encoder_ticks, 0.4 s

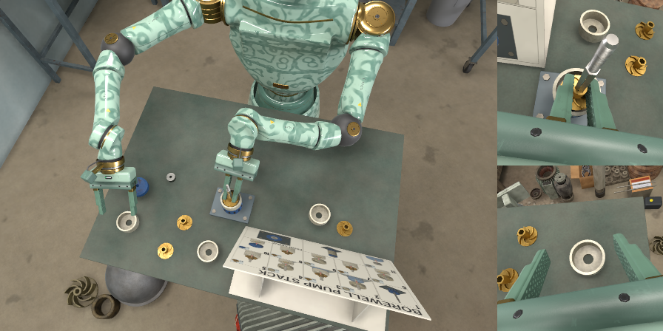R joints 101 49 -85 72 -118 54 3, 764 -342 920, 70 15 -70, 19 -98 -2, 78. L joints 84 2 -67 86 58 -109 -82, 652 -51 910, 72 -7 -69, -9 -100 0, 16. Torso joints 198. Base. Camera 926 101 1821, -38 -12 -92, -24 97 -3
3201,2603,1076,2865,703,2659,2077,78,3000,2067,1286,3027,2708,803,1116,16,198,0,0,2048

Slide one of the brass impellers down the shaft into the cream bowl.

3201,2603,1076,2865,703,2659,2077,78,2996,2068,1283,3026,2703,809,1115,8,198,0,0,2048
